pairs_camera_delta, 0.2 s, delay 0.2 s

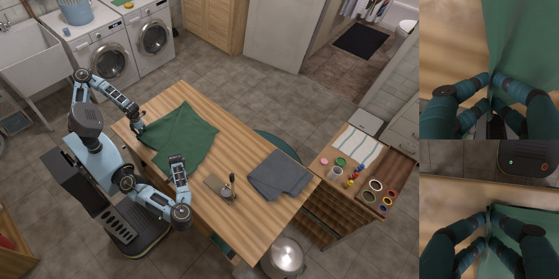R -172 234 1420, -2 57 82, -80 -50 34, 0, tips 19 -8 132, 19 8 133, -19 5 132, -19 -10 133. L -439 -44 1566, 0 57 82, 87 41 -28, 0, tips 19 10 131, 19 -5 131, -19 -5 131, -19 10 131. Base. Camera 1334, 1 -57 -82

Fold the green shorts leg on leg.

R: position x=+0 y=+0 z=+0 rotation rx=+0.0 ry=+0.1 rz=+0.0 thumb thumb_x=+0 thumb_y=+29 thumb_z=-18 index index_x=+0 index_y=-41 index_z=-31 middle middle_x=+0 middle_y=-39 middle_z=-30 ring ring_x=+0 ring_y=+39 ring_z=-29 | L: position x=-48 y=-22 z=+9 rotation rx=+0.1 ry=+3.4 rz=+5.7 thumb thumb_x=+0 thumb_y=-25 thumb_z=-14 index index_x=+0 index_y=+34 index_z=-26 middle middle_x=+0 middle_y=+34 middle_z=-25 ring ring_x=+0 ring_y=-36 ring_z=-25 | base forward=+0 left=+0 turn_left=+0.0
